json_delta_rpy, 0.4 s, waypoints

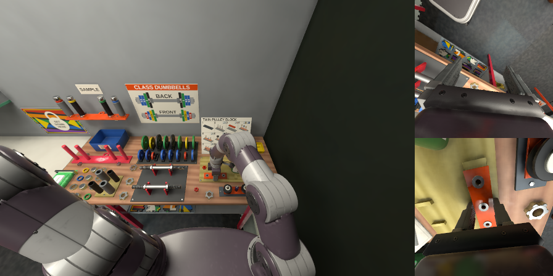R 475 -50 770, 0 0 -100, -100 0 0, 42. L 166 402 902, 0 -1 -100, -42 91 0, 94. Base. Camera 24 1 1541, 71 0 -70, 0 -100 0

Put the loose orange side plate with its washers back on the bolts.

{"right": {"position": {"x": -0.6, "y": -1.5, "z": 14.3}, "rotation": {"roll": -0.1, "pitch": -0.1, "yaw": 0.0}, "grip": 0.34}, "left": {"position": {"x": -0.1, "y": -0.4, "z": 0.2}}, "base": {"forward": -0.2, "left": 0.0, "turn_left": 0.0}}
